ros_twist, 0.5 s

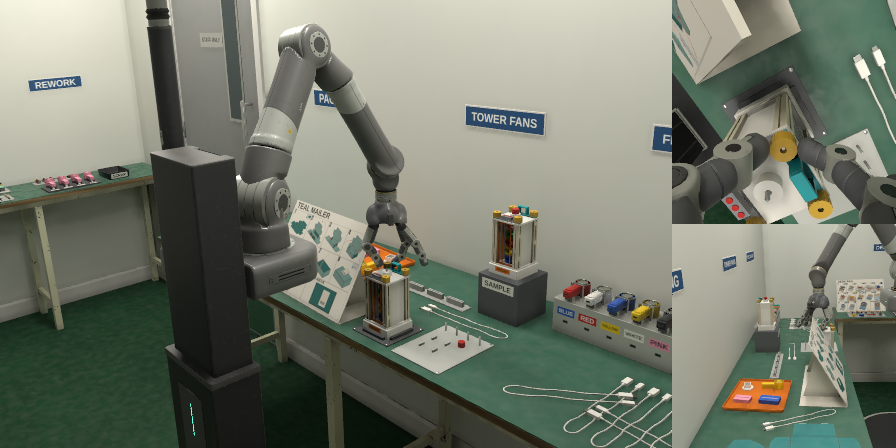R 500 56 196, 0 0 -100, 85 -52 0, 21, tips 0 -24 176, 30 107 171, 0 21 178, -30 99 175. Base. Camera -709 -1259 881, 59 75 -31, 78 -63 -4

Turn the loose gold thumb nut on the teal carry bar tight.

twist: {linear: {x: 0.000, y: 0.001, z: 0.001}, angular: {x: 0.00, y: 0.00, z: 1.57}}
gripper: {position: 0.024}
thumb: {thumb_x: 0.000, thumb_y: 0.000, thumb_z: 0.000}
index: {index_x: 0.000, index_y: 0.029, index_z: -0.021}
middle: {middle_x: 0.000, middle_y: 0.000, middle_z: 0.000}
ring: {ring_x: 0.000, ring_y: 0.036, ring_z: -0.021}
cmd_vel: {linear: {x: 0.000, y: 0.000}, angular: {z: 0.000}}
